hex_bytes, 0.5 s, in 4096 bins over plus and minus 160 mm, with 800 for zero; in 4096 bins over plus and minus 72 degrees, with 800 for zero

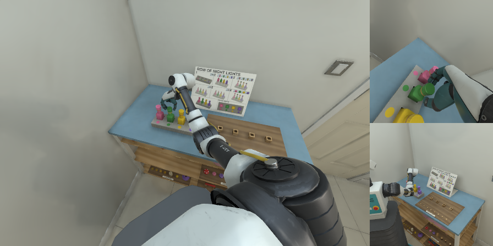R -96 529 582, 1 100 1, -96 1 26, 39, tips 15 19 124, 24 74 125, 6 73 125, -9 40 66, -21 39 60. Base. Head -32 49. Camera 680, 0 76 65, 100 0 0

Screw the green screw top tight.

7FC8137FA8027FB5C2DBD7FF86E80080178D80180079F800800800800800800800800800800800800
